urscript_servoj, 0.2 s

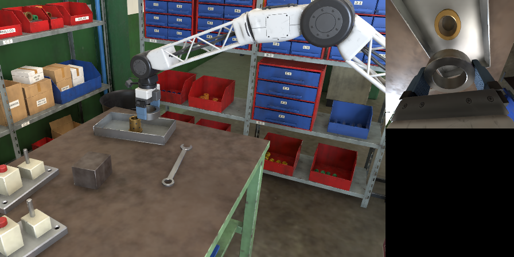R joints 1 34 16 64 0 66 -1, 1089 -13 990, 0 0 -100, 0 -100 0, 86. Camera 434 1012 1506, 37 -82 -44, -91 -42 3
servoj([0.0120, 0.5891, 0.2832, 1.1109, -0.0001, 1.1600, -0.0137])
rq_move(23)

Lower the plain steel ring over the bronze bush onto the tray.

servoj([0.0177, 0.6826, 0.2443, 1.0012, -0.0005, 1.2098, -0.0189])
rq_move(50)
